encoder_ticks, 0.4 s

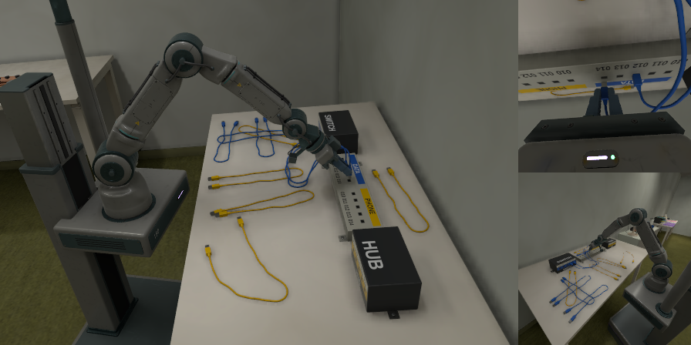R joints -17 35 -4 100 7 3 -4, 712 167 80, 65 15 -74, -22 98 0, 13. Torso joints 408. Base. Camera 755 -984 816, -22 81 -54, 97 21 -8
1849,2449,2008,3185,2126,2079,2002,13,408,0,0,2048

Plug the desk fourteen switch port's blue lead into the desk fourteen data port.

1823,2455,1980,3185,2126,2073,2006,0,408,0,0,2048
